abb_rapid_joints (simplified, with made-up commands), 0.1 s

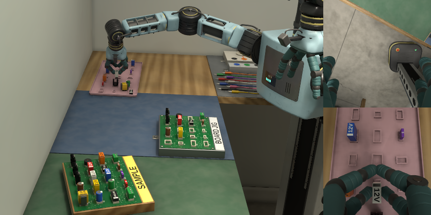R joints 113 60 -125 60 -100 94 23, 474 -609 61, -22 -44 -87, -90 44 1, 0, tips 19 -7 129, 19 5 130, -19 12 131, -19 -13 131. L joints 168 47 -146 72 -51 115 -80, 403 401 355, 0 0 -100, 0 -100 0, 112, tips 19 66 131, 19 -66 131, -19 -66 131, -19 66 131. Torso joints 631. Base. Camera 1200 1217 755, -42 -81 -40, -90 44 5
T_ROB_R: MoveAbsJ [112.6,60.2,-124.6,60.3,-100.0,94.4,22.6], v10, fine, tool0;
T_ROB_R: g_MoveTo 0.0;
T_ROB_R: Set_thumb [18.7,-6.7,129.5];
T_ROB_R: Set_index [18.6,5.3,129.8];
T_ROB_R: Set_middle [-18.6,11.5,130.9];
T_ROB_R: Set_ring [-18.6,-12.7,131.0];
T_ROB_L: MoveAbsJ [168.5,46.8,-145.6,72.5,-51.0,115.4,-80.5], v10, fine, tool0;
T_ROB_L: g_MoveTo 111.7;
T_ROB_L: Set_thumb [18.6,66.1,131.1];
T_ROB_L: Set_index [18.6,-66.1,131.0];
T_ROB_L: Set_middle [-18.6,-66.1,131.0];
T_ROB_L: Set_ring [-18.6,66.1,131.0];
Set_torso [631.2];
Set_base [0.0,0.0,0.0];

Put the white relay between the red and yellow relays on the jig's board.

T_ROB_R: MoveAbsJ [120.1,63.4,-123.5,70.4,-103.2,99.2,19.2], v500, fine, tool0;
T_ROB_R: g_MoveTo 0.1;
T_ROB_R: Set_thumb [18.7,-7.4,129.6];
T_ROB_R: Set_index [18.6,3.9,129.1];
T_ROB_R: Set_middle [-18.6,6.1,128.7];
T_ROB_R: Set_ring [-18.6,-7.2,128.9];
Set_base [-0.1,0.0,0.0];
